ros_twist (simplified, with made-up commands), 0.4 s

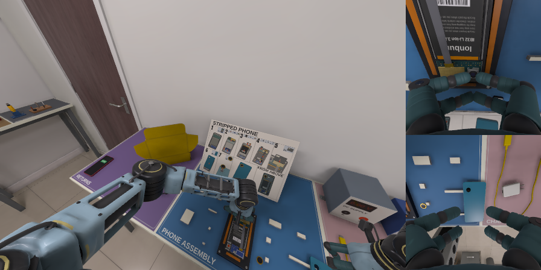R 297 -339 130, 0 1 -100, -20 -98 -1, 36, tips 19 -26 110, 19 26 110, -19 26 110, -19 -26 110. L 434 -63 15, 16 -3 -99, 19 98 0, 6, tips 19 11 108, 19 -12 108, -19 -6 108, -19 7 108. Base. Camera 137 20 645, 77 20 -61, 25 -97 0

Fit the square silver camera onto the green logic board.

right_twist: {linear: {x: 0.000, y: 0.000, z: 0.000}, angular: {x: 0.00, y: 0.00, z: 0.00}}
right_gripper: {position: 0.036}
right_thumb: {thumb_x: 0.000, thumb_y: 0.000, thumb_z: 0.000}
right_index: {index_x: 0.000, index_y: 0.000, index_z: 0.000}
right_middle: {middle_x: 0.000, middle_y: 0.000, middle_z: 0.000}
right_ring: {ring_x: 0.000, ring_y: 0.000, ring_z: 0.000}
left_twist: {linear: {x: -0.001, y: 0.000, z: 0.006}, angular: {x: 0.00, y: 0.00, z: 0.00}}
left_gripper: {position: 0.005}
left_thumb: {thumb_x: 0.000, thumb_y: 0.005, thumb_z: -0.001}
left_index: {index_x: 0.000, index_y: -0.009, index_z: 0.004}
left_middle: {middle_x: 0.000, middle_y: -0.003, middle_z: 0.004}
left_ring: {ring_x: 0.000, ring_y: 0.008, ring_z: 0.003}
cmd_vel: {linear: {x: 0.000, y: 0.000}, angular: {z: 0.000}}
